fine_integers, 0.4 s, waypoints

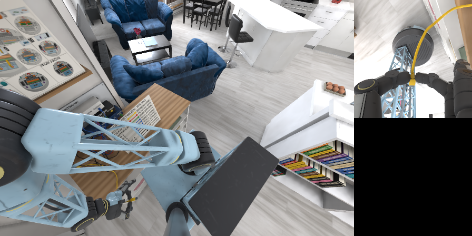R 149 383 962, -13 -33 -93, 91 -41 2, 8, tips 0 -17 157, 30 103 174, 0 14 160, -30 95 176. Base. Camera -7 158 1809, 41 -35 -84, -65 -76 0
14891,38333,96217,24307,15723,-4372,783,0,-1717,15727,3035,10261,17361,0,1396,15973,-3034,9544,17592,0,0,0

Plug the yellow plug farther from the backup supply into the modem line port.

7564,37454,92955,27349,9815,-5722,0,0,-138,14727,3034,10844,16921,0,-1008,14416,-3034,9516,17605,4,1,0
